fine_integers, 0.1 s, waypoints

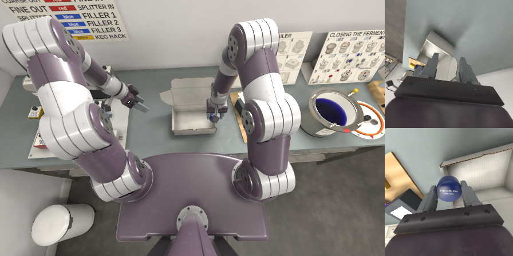R 394 -113 131, 0 -2 -100, 0 100 -2, 56. L 409 231 211, 8 -42 -90, 87 48 -15, 50. Base. Head 0 66. Camera 2 1 865, 40 0 -91, 0 -100 0
39414,-11338,13130,41,-31390,298,5627,40855,23066,21111,13913,24459,-4887,4963,0,0,0,-13,11525

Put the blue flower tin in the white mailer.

38790,-2804,12191,-108,-31388,109,5107,40855,23085,21110,13876,24506,-4843,4963,95,-37,-2,-44,11517
